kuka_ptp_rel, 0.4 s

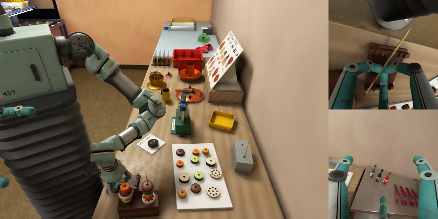R joints 47 20 -23 136 70 -83 140, 500 -6 506, 63 77 -7, 76 -63 -14, 142, tips 0 -82 147, 71 41 147, -71 41 147. L joints 33 39 -66 116 97 -131 126, 316 212 17, -14 15 -98, -97 -20 11, 2, tips 0 9 132, 10 -6 132, -6 -2 131. Torso joints 479. Base. Camera 886 129 764, -73 38 -57, 47 88 -2

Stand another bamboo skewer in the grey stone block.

R: PTP_REL {A1 0.06, A2 -0.01, A3 -0.02, A4 0.01, A5 0.01, A6 -0.05, A7 0.07}
L: PTP_REL {A1 7.56, A2 5.38, A3 -3.26, A4 6.99, A5 10.92, A6 -4.72, A7 0.13}
L: GRIP(0.0)
